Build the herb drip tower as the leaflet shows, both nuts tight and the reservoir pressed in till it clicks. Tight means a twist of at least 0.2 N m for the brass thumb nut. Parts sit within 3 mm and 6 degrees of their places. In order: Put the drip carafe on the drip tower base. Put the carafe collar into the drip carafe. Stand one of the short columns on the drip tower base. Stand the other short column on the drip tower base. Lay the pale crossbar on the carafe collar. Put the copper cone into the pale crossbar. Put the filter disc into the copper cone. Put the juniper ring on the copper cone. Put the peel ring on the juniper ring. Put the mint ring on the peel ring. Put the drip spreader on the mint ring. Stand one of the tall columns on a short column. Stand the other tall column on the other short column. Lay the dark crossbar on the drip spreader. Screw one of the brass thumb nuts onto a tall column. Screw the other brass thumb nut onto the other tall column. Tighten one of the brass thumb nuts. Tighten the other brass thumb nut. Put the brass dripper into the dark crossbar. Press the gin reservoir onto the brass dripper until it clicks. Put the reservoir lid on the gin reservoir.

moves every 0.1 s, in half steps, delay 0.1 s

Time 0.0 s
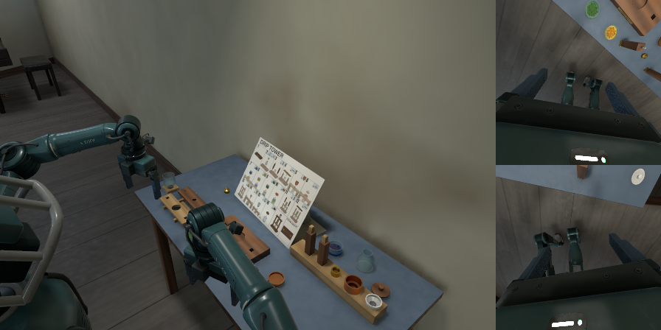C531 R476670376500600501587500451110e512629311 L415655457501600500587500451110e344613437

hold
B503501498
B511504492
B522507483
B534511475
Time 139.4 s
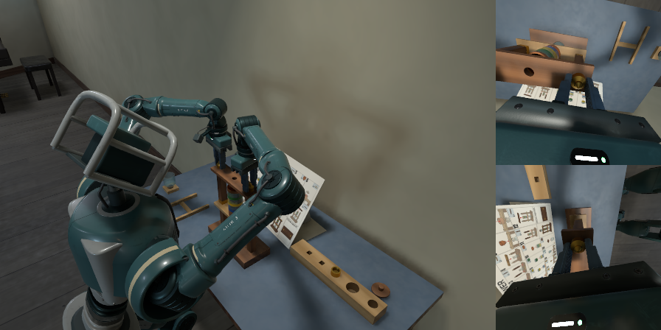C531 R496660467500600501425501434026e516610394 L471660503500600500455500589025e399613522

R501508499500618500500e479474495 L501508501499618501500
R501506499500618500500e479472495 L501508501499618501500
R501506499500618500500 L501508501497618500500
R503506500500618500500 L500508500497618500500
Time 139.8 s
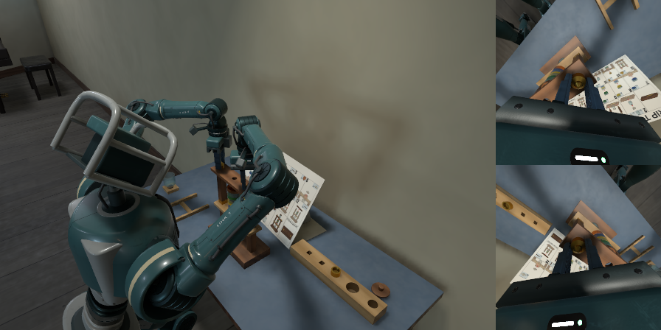C531 R496660467500600500401500512026e512605393 L471660503500600501536500593025e401617525

R500506500500618500500 L500508500499618501500e504522510
R500506500500618500500e465468500 L500508500499618501500e505518506
R501504499500616500500 L501508501499618501500e507520507
R503504500500618500500 L501508501499618501500e507522507
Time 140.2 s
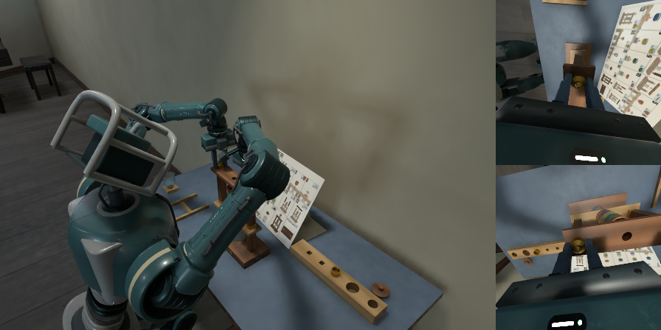C531 R496660467500600501442499582026e506599392 L471660503500600500593500536025e402621527

R503504500500618500500 L501508501500618500500e507520507
R500504500500618500500 L500506500500618500500
R500504500500616500500e477486505 L500506500500618500500
R501502501500616500500e494498503 L500506500499618501500e504514504
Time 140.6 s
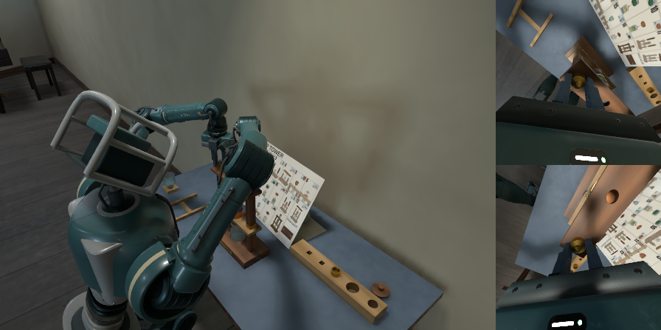C531 R496660467500600500532500595026e497592392 L471660503500600500584500446025e403626528

R503502500501616501500 L501506501499618501500e500500500
R503502500501610501500 L501506501500610500500
R500502500500570500500 L500506500500570500500
R501502501499528499500 L500506500500528500500
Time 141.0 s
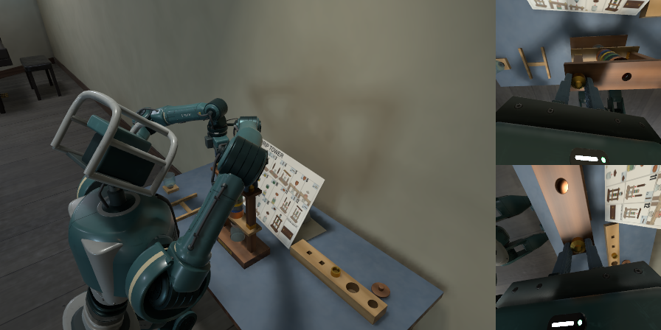C531 R496660467499600500586501551026e495591393 L471660503500600500528500404025e403626528

hold
hold
R501498501501500499510 L500504500500502500510
R501496501501500499509 L500500500
